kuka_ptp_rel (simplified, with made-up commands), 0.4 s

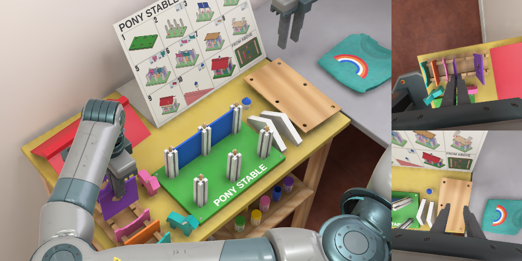R joints 89 52 -83 103 -89 97 -121, 598 -312 914, 0 0 -100, -13 -99 0, 37. L joints 95 55 -98 108 91 -85 -43, 578 324 866, 1 0 -100, 100 -10 1, 4. Torso joints 618. Base. Camera -26 666 1908, 45 -44 -78, -70 -71 0

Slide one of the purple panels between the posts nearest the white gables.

R: PTP_REL {A1 0.03, A2 -0.03, A3 -0.02, A4 -0.07, A5 0.02, A6 0.00, A7 -0.04}
R: GRIP(37.3)
L: PTP_REL {A1 4.28, A2 -5.38, A3 2.94, A4 1.36, A5 5.24, A6 -4.43, A7 -8.52}
L: GRIP(0.0)
